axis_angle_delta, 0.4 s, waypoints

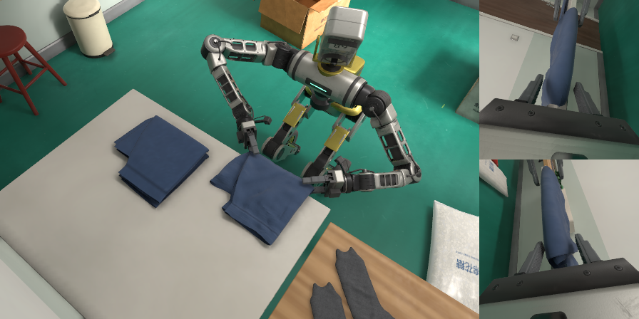R 509 -10 5, 62 78 -5, 7 0 100, 61. L 502 193 5, 66 -75 -5, -7 1 -100, 61. Base. Camera 1133 383 1052, -45 -34 -82, -62 79 2

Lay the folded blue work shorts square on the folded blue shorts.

right position: 0.0 0.0 0.0; rotation: 0.29 0.20 0.94 0.1; gripper: 4.9
left position: 0.0 0.0 0.0; rotation: 0.66 -0.76 -0.01 0.2; gripper: 4.9
base: 0.0 0.0 0.0
